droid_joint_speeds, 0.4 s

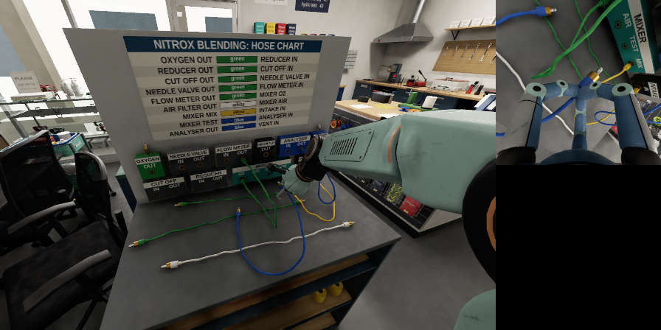R joints 15 -3 111 23 33 31, 495 -85 154, 53 3 -85, 41 -88 22, 1, tips 0 -7 134, 5 5 128, -8 9 134. Torso joints 149. Base. Head -17 32. Camera 69 183 562, 81 -25 -53, -30 -95 0

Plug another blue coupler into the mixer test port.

[-0.01, 0.58, -0.42, -0.45, -0.09, 0.55, 0.92, 0.000, 0.000, 0.000, 0.000, 0.000, 0.000, 0.000, 0.000, 0.000, 0.000, 0.000, 0.000, 0.000, 0.00, 0.00]
